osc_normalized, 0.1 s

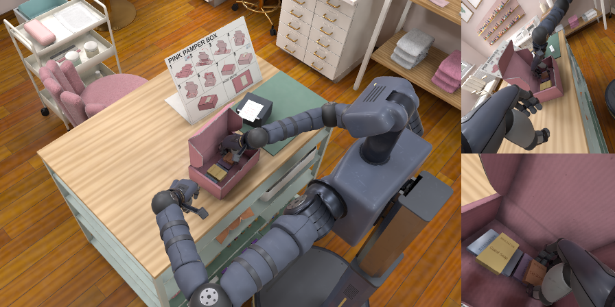R 527 37 874, 0 0 -100, 99 13 0, 40, tips 14 18 124, 21 73 125, 4 73 125, -12 68 122, -28 69 109. L 412 334 1033, 4 -8 -100, -43 90 -9, 37, tips 15 -21 124, 21 -73 125, 4 -73 125, -12 -73 121, -27 -75 109. Base. Camera -128 748 2233, 40 -43 -81, -71 -71 3

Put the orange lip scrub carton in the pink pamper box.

[0.000, 0.000, 0.000, 0.000, 0.000, 0.000, 0.48, -0.004, -0.027, 0.007, 0.002, 0.014, 0.007, -0.001, 0.009, 0.006, 0.000, 0.000, 0.000, 0.000, 0.000, 0.000, 0.000, 0.000, 0.000, 0.000, 0.000, 0.000, 0.23, 0.000, 0.000, 0.000, 0.000, 0.000, 0.000, 0.000, 0.000, 0.000, 0.000, 0.000, 0.000, 0.000, 0.000, 0.000, 0.000, 0.000, 0.000]
